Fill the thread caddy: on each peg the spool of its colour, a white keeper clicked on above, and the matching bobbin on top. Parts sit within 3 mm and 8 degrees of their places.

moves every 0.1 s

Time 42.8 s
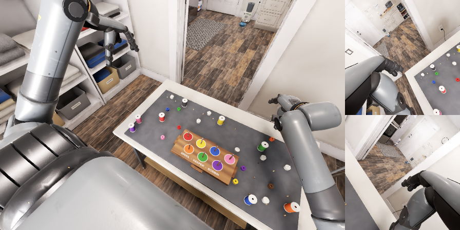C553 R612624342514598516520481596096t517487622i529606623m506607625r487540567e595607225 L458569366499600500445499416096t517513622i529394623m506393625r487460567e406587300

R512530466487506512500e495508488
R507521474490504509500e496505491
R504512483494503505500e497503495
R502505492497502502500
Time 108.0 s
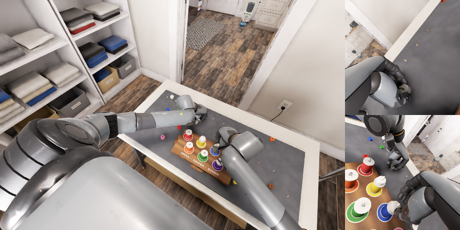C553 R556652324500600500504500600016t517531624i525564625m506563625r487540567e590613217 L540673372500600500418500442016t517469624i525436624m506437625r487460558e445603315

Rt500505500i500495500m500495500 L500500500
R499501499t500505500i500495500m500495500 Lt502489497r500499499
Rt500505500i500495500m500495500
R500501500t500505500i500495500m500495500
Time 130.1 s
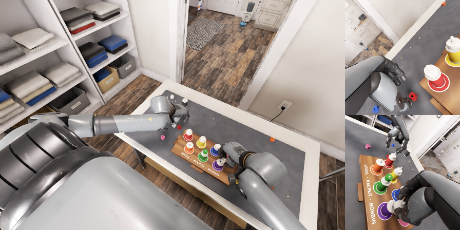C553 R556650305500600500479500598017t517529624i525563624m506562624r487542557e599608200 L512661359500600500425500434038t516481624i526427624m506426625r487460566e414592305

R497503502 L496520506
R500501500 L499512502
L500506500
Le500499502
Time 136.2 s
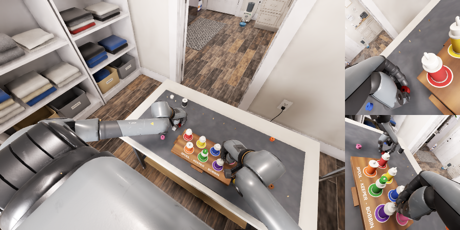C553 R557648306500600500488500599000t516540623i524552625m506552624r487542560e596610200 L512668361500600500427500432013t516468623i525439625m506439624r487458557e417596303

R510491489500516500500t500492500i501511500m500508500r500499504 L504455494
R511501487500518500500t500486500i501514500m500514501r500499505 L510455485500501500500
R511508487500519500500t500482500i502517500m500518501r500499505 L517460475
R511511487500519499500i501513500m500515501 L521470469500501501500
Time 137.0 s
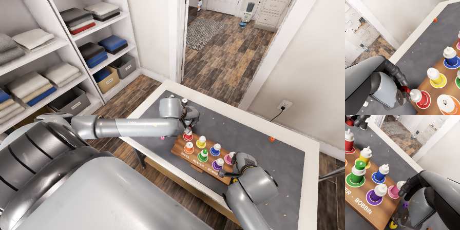C553 R566653296499600500544500590038t516520623i526574625m506574625r487540566e584615189 L523646344500600501425500434013t516468623i525439625m506439624r487458557e416594306

R508514491500518499500 L501502498
R508515491500518500500e485505495
R508516490500518500500e486505496 L500500500
R509517490500519500500e484505497
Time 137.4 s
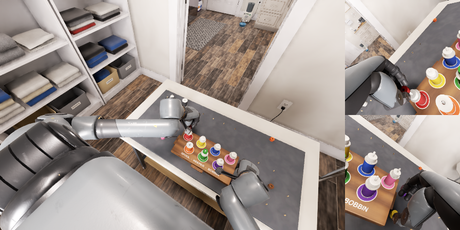C553 R570660292499600500567500574038t516519623i526574625m506574625r487540567e577618186 L523646344500600501425500434013t516468623i525439625m506439624r487458557e417594306

R508518491500518499500
R506518493500515499500
R503516496500511500500
R502509498499506500500
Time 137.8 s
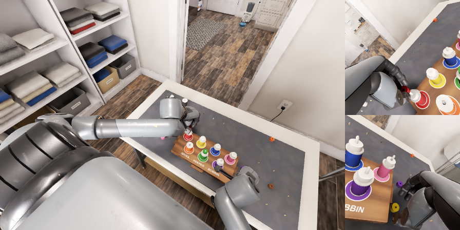C553 R572666289500600500580500560038t516519623i526574625m506574625r487540567e571620185 L523646344500600500425500434013t516468623i525439625m506439624r487458557e417594306

hold
hold
R500500500
Rt501503500i500497500m500497500
R500503501t501505500i500495500m500495500 L500503499
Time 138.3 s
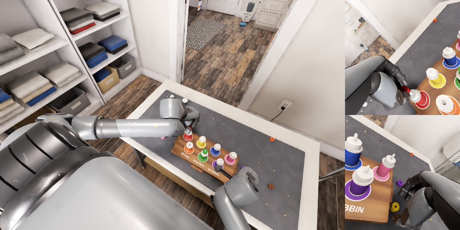C553 R573667289500600499581500558037t516520623i526574625m506574625r487540567e570620186 L523646344500600500425500434013t516468623i525439625m506439624r487458557e417594306

R501506502i500495500m500495500 L500506498
R501508502t500504500 L501506498t502490498r500499500
R501509501i500498500 L501505499
R500509500t500500501m500499500 L500506500
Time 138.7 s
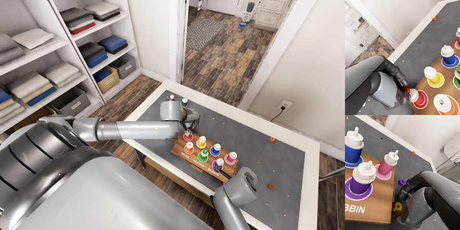C553 R573670290500600499581500558027t517525623i525569625m506569624r487540567e570620187 L523648343500600501425500434013t517469624i525439625m506439624r486457556e417595305

R500509500t500501500i500498500m500499500 L499506500
R500507500t500505499i500497499m500496499r500500499
R500505500t500501500i500501500m500499500r500500501 L500501499
Ri500501500m500501500r500500501
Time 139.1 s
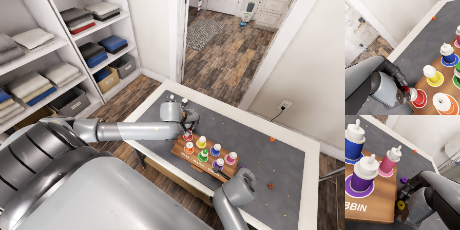C553 R573674290500600499581500558023t517527623i525567624m506566624r487540567e570620187 L523650343500600501425500434013t517468624i525439625m506439624r486457556e417596305

Rr500500501
L500500500
hold
Rt500503500i500498500m500498500 L500501500t501493498i500504499m500503499
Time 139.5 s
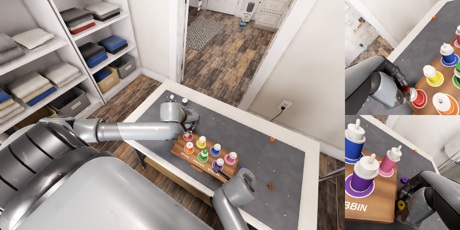C553 R573674290500600499581500558026t517526624i525568625m506568624r487540567e570620187 L523650343500600500425500434013t517468624i525439625m506439624r486457556e417596305

R500500500500499500500t500506500i500495500m500495500 L500504500t500498500i500501500m500501500
R500500500500498500500 L500507500t500501500i500499500m500499500
Rt500505500i500495500m500495500 L500506500t500501500i500499500m500499500
Rt500505500i500495500m500495500 L500504500t500502500i500498500m500498500
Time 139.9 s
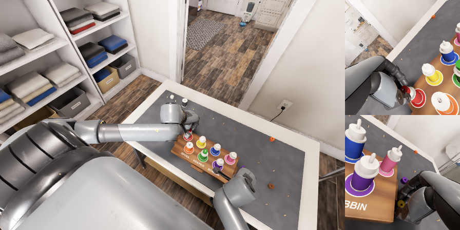C553 R573674290500600499580500560016t517531624i525563625m506563625r487540567e570620186 L523652344500600500425500434016t517470624i525437625m506438625r486457556e417597304

Rt500500499i499494500m500499500 Lt500502500i500497500m500497500
Rt500502499i500498499 Lt500505500i501494500m500494500r500501502
Rt501506498i500497499m500498499r500500498 Lt500509500i501491500m500490500r500501505
Rt501511497i500496498m500496498r500500497 Li501492500m500492500r500503507
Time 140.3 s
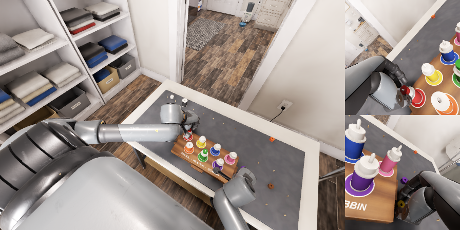C553 R573674290500600499580500560014t517532623i525562625m506563625r487540566e570620186 L523652344500600500425500434030t517477624i526430625m506430625r487458560e418597304

Lr500502507
Rt501507499i500496499r500500497 Lr500501505
R500497500r500500497 L499497501r500500503
R499488500r500500497 L499487501t500502500i500498500m500498500
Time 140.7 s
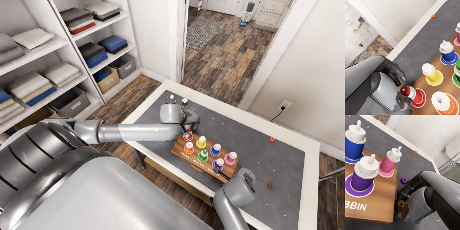C553 R573673290500600499580500560013t517532624i525562625m506562624r487540562e570620186 L523651344500600500425500434036t517480624i526427625m506427625r487460566e417597304

R500476500500499500500t500507498m500497499r500500497e505498499 L498479506r500500501
R500462500500497500500e508498499 L493480523500499500500
R499454502500495500500r500500497e508499502 L489488540500498500500
R493455510500490500500e509500510 L486496550500497500500
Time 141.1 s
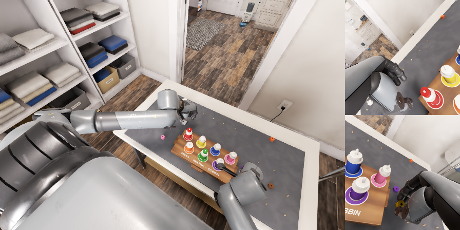C553 R573658290500600500578500563013t517533624i525562625m506562624r487540560e572619187 L520645353500600500426500433040t517481624i526425625m506425625r487460566e416591309

R486461520500485500500t501508498i500495499m500496499r500501498 L484503554500497500500
R479472528500482500500t501507498i500496499r500501498 L484508554500497500500
R475482533500481500500m500497499r500501499 L485510552
R474489534500481500500r500501499 L485512551501497499500
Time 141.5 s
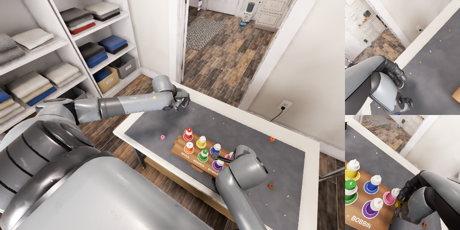C553 R564645301500600500559500581013t517532624i525562625m506562625r487541557e576620198 L514647376500600500429499430040t517481624i526425625m506425625r487460567e419587314

R474493534500482501500 L484513551501497500500
R473495534500482501500t501508497i500495498m500496498r500501499e506497534 L484514551501497500500
R473497534500482500500t501509497m500495498 L485515551501497500500
R473499536501482500500t501510497 L485517550501497500500
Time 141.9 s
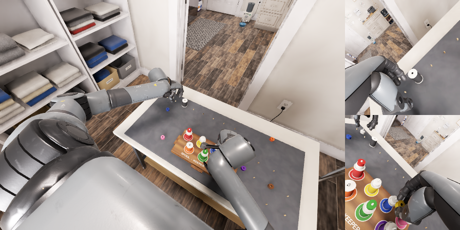C553 R551643318501600499532501595013t517533623i525562624m506562624r486543556e578619213 L506655400500600500432500427040t517481624i526425625m506425625r487460567e426587320

R472501536501482501500 L485518549501497500500
R473503534501483501500 L486518545
R476505531500486501500 L489517537501498501500
R483508522500491501500e500494521 L493516524
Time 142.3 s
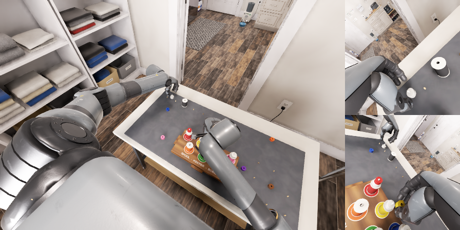C553 R540645332500600499509501600013t517533623i525562624m506562624r486543556e576616227 L501662418500600500434500425040t517481624i526425625m506425625r487460567e440587326

R490509512501494500500e506494512 L496513512
R497506504e506496504 L499507504
Rt501508498m500496499
R500500499t500506499i500496499m500497499 L500500499
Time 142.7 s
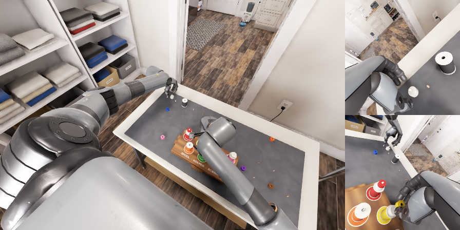C553 R538647334500600500505500600013t517532623i525562624m506562624r486543556e578615231 L500665420500600500434500425040t517481624i526425625m506425625r487460567e445588327

hold
L500501500t500495500i500504500m500504500
R501502499t501507498i500497499r500500501 L504504499t500496499i500502499m500502499
R502504498 L506508498t501491498i500504499m500504499r500500498
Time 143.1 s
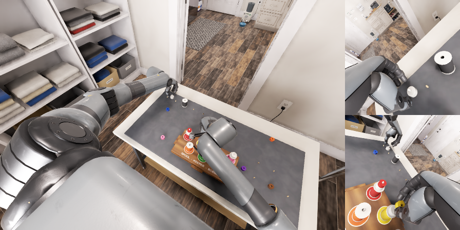C553 R538647334500600500506500600013t516532624i525562624m506562624r486543556e578615230 L501666420500600500434500425034t517478624i526427625m506428625r487460567e446588327

R502505498 L504513498t500499500i500501500m500501500r500500501
R501505499 L502516499t500497500i500502500m500502500r500500499
R500505500 L500514500t500495500i500504500m500503500r500500498
R500505500 L500509500t500501500i500501500m500501500r500500501
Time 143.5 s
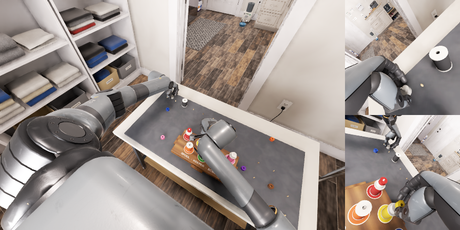C553 R539650334500600500506500600013t517532623i525562624m506562625r486543557e578615229 L502673420500600500434500425026t517473623i526431624m506431624r487460565e451590327

L499504500r500500501
R500501499 Lr500500502
hold
hold
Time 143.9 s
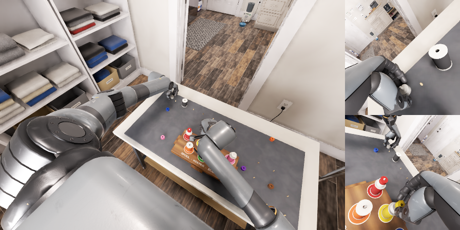C553 R539650333500600500506500600013t517532623i525562624m506562625r486543557e578615229 L502673420500600500434500425030t517476623i526430624m506430624r487460567e452591327

R500504500t500505499i500497499m500498499 L500500500500498500500t500497500i500503500m500503500
R500508500t500501500i500499500m500499500 L500500500500497500500t500495500i500504500m500504500
R500507500t500499500i500501500m500501500 Li500504500m500504500
R500503500t500499500i500502500 Lt500496500i500504500m500504500
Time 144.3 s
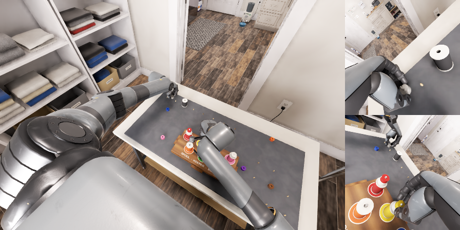C553 R539653334500600500506500600016t517531624i525563625m506563625r486543557e578616229 L502673420500600500436500423022t517472623i525434624m506434624r487460567e451591327

R500501500t500498500i500502500m500502500 Lt500497500i500504500m500504500
Rt500498500i500503500m500503500 Lt500497500i500504500m500504500
Rt500494500i501506500m500506500r500499502 Lt500502500i500499500m500505500
Rt500491500i501508500m500508500r500499505 Lt500497499i500501499m500500499
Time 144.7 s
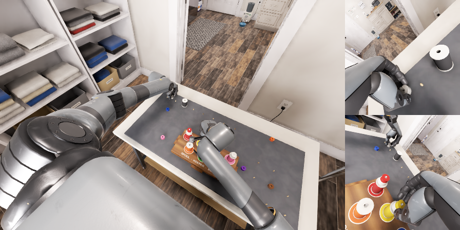C553 R539653334500600500506500600021t516528624i525566625m506566625r487542557e578616229 L502673420500600500436500423019t517472624i525436625m506437625r487460567e451591327

Rm500507500r500499505 Lt501493498i500503499m500501499r500500498
Rr500499506 Lt501490498i500504499m500501499r500500497
R500498500t500499500i500501500m500500499r500499505 L500499499t500493499i500503500
R500489500t500498500i500502500m500501500 L501491498m500503499r500500497
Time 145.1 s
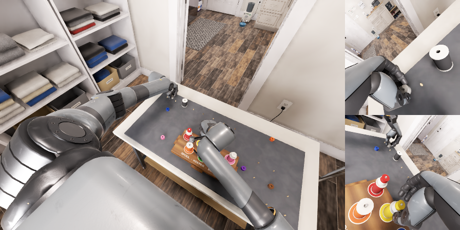C553 R539652333500600500506500600035t516521624i526572625m506572624r487541565e578616229 L502673419500600500436500423017t517470623i525436625m506436624r487460564e451591327

R502479498500501500500 L502481496t500495499i500504499r500500497
R514474490500503500500r500500501 L504474484500501500500t501493499i500505499m500504499
R529475481500504500500m500501500 L507471470500502499500r500500497
R539484474500505500500 L509473459499502499500t501492498i500505499m500505499
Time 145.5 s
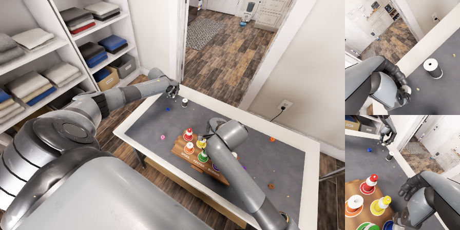C553 R547642328500600500510500599038t516520624i526574625m506574625r487540567e581615225 L504662411500600501435501424017t517470624i525437625m506437624r487460561e439590324

R545494470500506500500e522498466 L511476453499502500500t501490497i500505498m500505498r500500497
R546502469499506500500 L511481452499503500500r500499497e468494486
R546507470499507500500 L511484452e473494487
R546512471500507500500 L511486451499503500500i500503499m500503499
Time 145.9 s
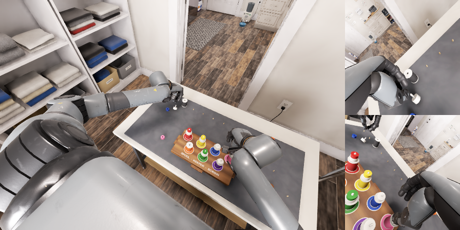C553 R567643315500600500520500598038t516520624i526574625m506574625r487540567e589614209 L508653390500600501433500426003t518461621i525441623m506442623r487459557e424588318

R544516471500507500500 L511487450499503500500i500502500m500501500r500499499
R542522472500506500500 L511488449499503500500t499504503i500499502m500500502r500501509
R538529475499506500500 L512489449499503500500t499504503i500499502m500501502r500501510
R526536483499505499500 L512490450499503500500t499502502i500501501m500502501
